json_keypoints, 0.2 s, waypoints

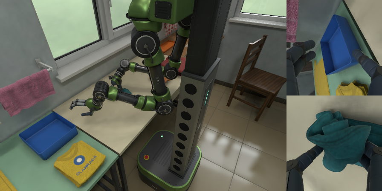R 455 101 178, 1 34 -94, -4 -94 -34, 44, tips 0 -30 146, 12 31 146, -12 31 146. L 415 435 301, 78 45 -44, -29 -37 -88, 70, tips 0 44 146, 12 -44 147, -12 -43 147. Base. Camera -327 809 979, 46 -63 -62, -82 -57 -3
{"right": {"points": [453.6, 59.6, 290.8, 456.5, 130.9, 189.2, 454.1, 71.1, 167.2], "thumb": [0.0, -29.6, 145.8], "index": [11.5, 31.2, 146.4], "middle": [-11.5, 31.2, 146.4]}, "left": {"points": [321.6, 381.5, 353.6, 402.0, 418.5, 260.8, 428.2, 451.6, 340.8], "thumb": [0.0, 44.1, 145.7], "index": [11.5, -43.5, 146.8], "middle": [-11.5, -43.3, 146.6]}, "base": [0.0, 0.0, 0.000]}

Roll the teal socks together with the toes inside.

{"right": {"points": [454.0, 67.1, 298.6, 456.6, 131.8, 191.1, 453.7, 60.9, 173.3], "thumb": [0.0, -33.6, 145.8], "index": [11.5, 39.1, 146.4], "middle": [-11.5, 37.0, 146.3]}, "left": {"points": [321.6, 381.6, 353.6, 402.1, 418.6, 261.0, 428.1, 451.6, 340.6], "thumb": [0.0, 43.9, 145.3], "index": [11.5, -43.8, 146.7], "middle": [-11.5, -43.7, 146.6]}, "base": [0.0, -0.2, 0.000]}
